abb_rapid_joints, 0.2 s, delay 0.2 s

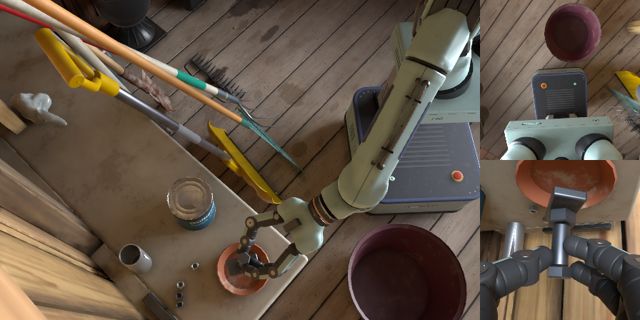R joints 1 23 -36 94 -93 33 1, 605 -751 1047, 34 -76 -56, 91 41 0, 12, tips 0 -18 175, 15 12 175, -15 21 178. L joints -47 42 -19 33 -73 158 51, 532 -27 1282, 0 0 -100, 0 -100 0, 152, tips 0 92 177, 15 -91 178, -15 -91 178. Torso joints 433. Camera 769 -769 1990, -38 1 -93, 4 100 -1
T_ROB_R: MoveAbsJ [1.1,22.6,-36.0,94.0,-92.7,32.7,1.1], vmax, fine, tool0;
T_ROB_R: g_MoveTo 12.3;
T_ROB_R: Set_thumb [0.0,-18.1,175.2];
T_ROB_R: Set_index [15.2,12.1,175.3];
T_ROB_R: Set_middle [-15.2,21.3,177.9];
T_ROB_L: MoveAbsJ [-47.5,42.3,-19.4,33.5,-73.3,158.0,51.3], vmax, fine, tool0;
T_ROB_L: g_MoveTo 152.3;
T_ROB_L: Set_thumb [0.0,92.0,176.6];
T_ROB_L: Set_index [15.2,-90.6,178.0];
T_ROB_L: Set_middle [-15.2,-90.6,178.0];
Set_torso [433.1];

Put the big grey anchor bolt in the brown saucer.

T_ROB_R: MoveAbsJ [1.2,22.8,-36.1,94.3,-93.3,32.4,1.9], vmax, fine, tool0;
T_ROB_R: g_MoveTo 0.0;
T_ROB_R: Set_thumb [0.0,-7.7,170.6];
T_ROB_R: Set_index [15.2,8.0,173.6];
T_ROB_R: Set_middle [-15.2,7.3,172.8];
T_ROB_L: MoveAbsJ [-47.5,42.3,-19.4,33.6,-73.2,157.8,51.4], vmax, fine, tool0;
